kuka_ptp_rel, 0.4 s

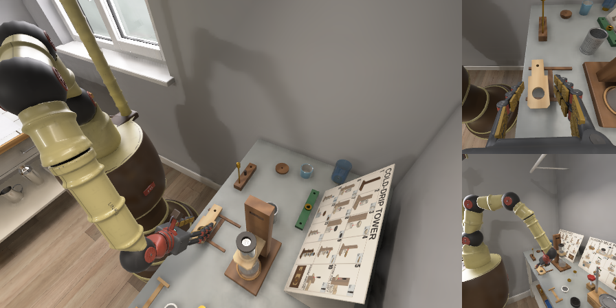R joints 27 19 62 74 -134 -59 -154, 493 -45 79, 1 69 -72, 100 -1 0, 69. Torso joints 258. Base. Camera 827 -278 838, -39 56 -74, 87 49 -8

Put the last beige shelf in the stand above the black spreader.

PTP_REL {A1 -0.55, A2 1.78, A3 0.81, A4 -0.93, A5 1.32, A6 0.76, A7 -1.30}
